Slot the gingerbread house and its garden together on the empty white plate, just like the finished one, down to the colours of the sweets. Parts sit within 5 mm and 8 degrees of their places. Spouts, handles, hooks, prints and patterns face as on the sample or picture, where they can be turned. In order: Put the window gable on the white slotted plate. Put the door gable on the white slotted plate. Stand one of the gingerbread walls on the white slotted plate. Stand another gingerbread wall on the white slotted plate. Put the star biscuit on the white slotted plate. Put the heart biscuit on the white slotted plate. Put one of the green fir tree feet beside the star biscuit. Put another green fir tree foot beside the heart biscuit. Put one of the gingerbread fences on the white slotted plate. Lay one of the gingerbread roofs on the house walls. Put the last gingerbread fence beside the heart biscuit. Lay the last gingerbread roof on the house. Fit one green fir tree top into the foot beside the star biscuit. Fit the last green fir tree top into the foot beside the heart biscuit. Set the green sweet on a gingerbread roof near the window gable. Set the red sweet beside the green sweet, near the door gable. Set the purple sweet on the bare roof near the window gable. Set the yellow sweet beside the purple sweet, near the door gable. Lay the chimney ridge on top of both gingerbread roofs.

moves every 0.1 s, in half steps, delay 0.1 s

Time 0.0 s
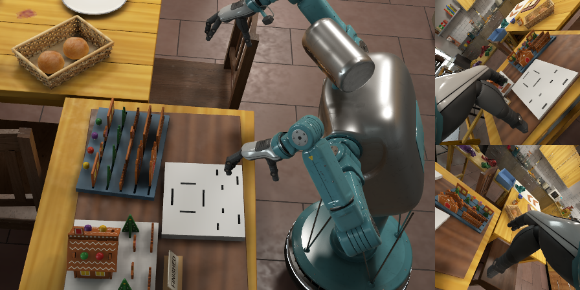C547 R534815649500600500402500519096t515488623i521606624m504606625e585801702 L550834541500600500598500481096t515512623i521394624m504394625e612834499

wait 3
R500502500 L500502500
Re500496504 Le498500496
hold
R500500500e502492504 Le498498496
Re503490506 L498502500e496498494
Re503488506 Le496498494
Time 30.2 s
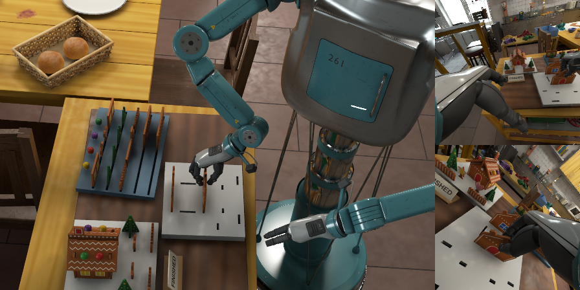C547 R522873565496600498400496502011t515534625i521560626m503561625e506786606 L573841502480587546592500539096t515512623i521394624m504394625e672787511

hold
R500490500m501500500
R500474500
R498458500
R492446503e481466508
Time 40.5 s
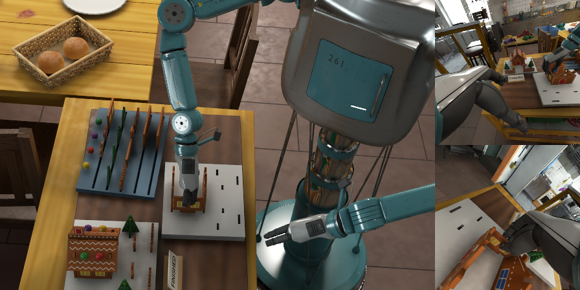C547 R512878553499600499503499400002t515539624i521556625m504556625e497779627 L573841502480587546592500539096t515512623i521394624m504394625e672787511

R500514500
R500512500500500498500
R500506500
Rt500509497m500495498
hold
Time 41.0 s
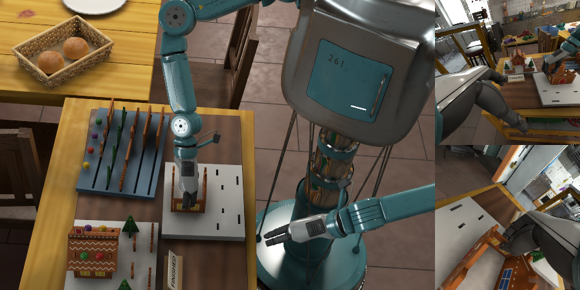C547 R512881553500600499503499400001t515539624i521556625m504555625e497781626 L573841502480587546592500539096t515512623i521394624m504394625e672787511

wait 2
Rt500505499i500497499m500498499
Rt501500500i500500501m501500500
Rt500499500i500501500m500501500
Rt500499500i500502500m500502500
Rt500498500m500502500
Rt500497500i500503500m500503500
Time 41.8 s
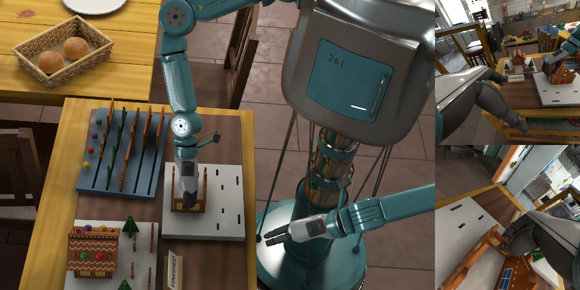C547 R512881553500600499503499400005t515537625i522557626m504557625e497781626 L573841502480587546592500539096t515512623i521394624m504394625e672787511

Rt500497500i500503500m500504500
Rt500497500
hold
hold
R500492500
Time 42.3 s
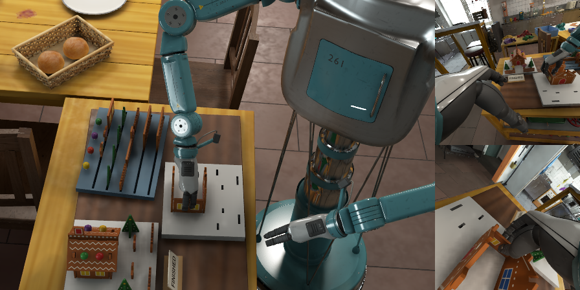C547 R512881553500600499503499400013t515533625i522561626m504561625e497781626 L573841502480587546592500539096t515512623i521394624m504394625e672787511

R500476500
R496456504500502500500
R495438510500502500500e481448518
R484434525500506500500e481444534
R472438543500514500500e483450560
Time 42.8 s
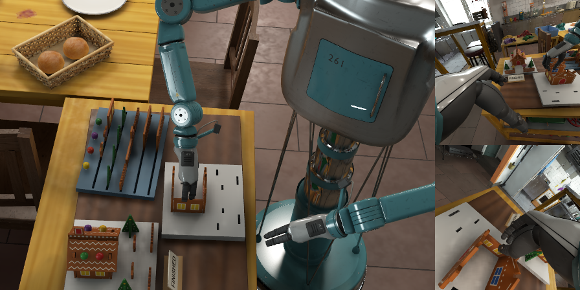C547 R511870554500600499502499400013t515533625i522561626m504561625e495774629 L573841502480587546592500539096t515512623i521394624m504394625e672787511

R461450560500526500500e490466575
R454464570500536500500
R450478573500542500500
R450488571502544500500
R448492569502546500500
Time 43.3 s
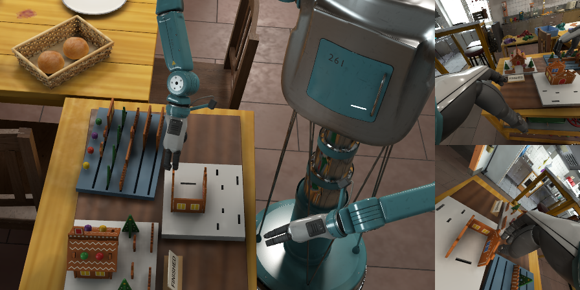C547 R499859572500600499472499404013t515533625i522561626m504561625e493766649 L573841502480587546592500539096t515512623i521394624m504394625e672787512

R448496569500546500500
R448500571500546500500
R448504571500546500500
R448506571500546500500
R448506569500546500500
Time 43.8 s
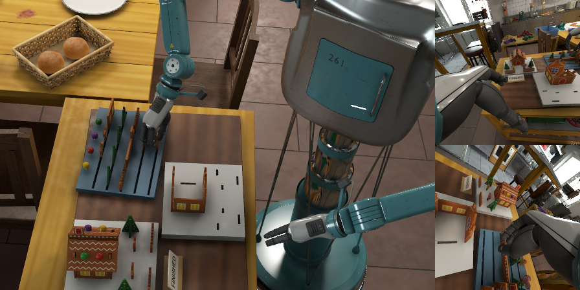C547 R485859591500600499434499425013t515533625i522561626m504561625e496763663 L573841502480587546592500539096t515512623i521394624m504394625e672787512

R446508569502548500500
R446510569502548500500
R448512569500546500500
R448512569500546500500
R450514569500546500500
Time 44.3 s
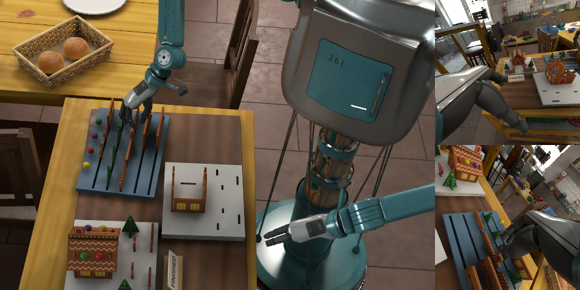C547 R471862609500600499408500460013t515533625i522561626m504561625e498760669 L573841502480587546592500539096t515512623i521394624m504394625e672787511

R447516567500546500500
R446518569502544500500
R444520573502542500500
R446526571500534500500
R451532566500524500500
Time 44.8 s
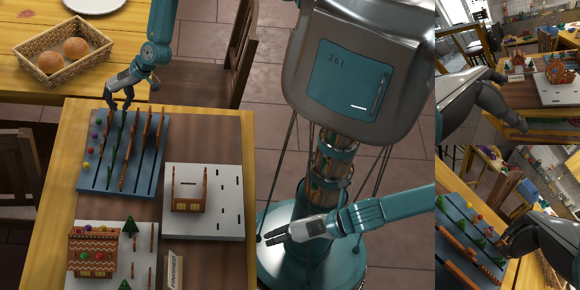C547 R455867630500600500400500502013t515533625i522561626m504561625e498761669 L573841502480587546592500539096t515512623i521394624m504394625e672787511

R462534551500514500500
R477536532
R489528515
hold
hold
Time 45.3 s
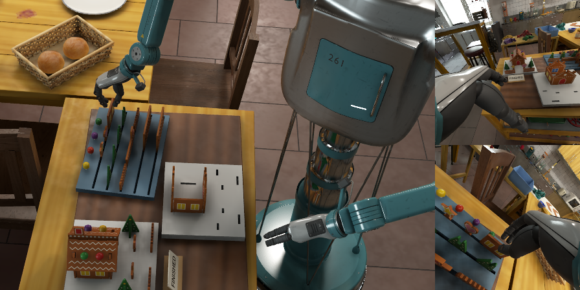C547 R449875638501600499400501509013t515533625i522561626m504561625e498765666 L573841502480587546592500539096t515512623i521394624m504394625e672787511

hold
R500500500
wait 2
R500514500502500502500
R500526500
R500528500
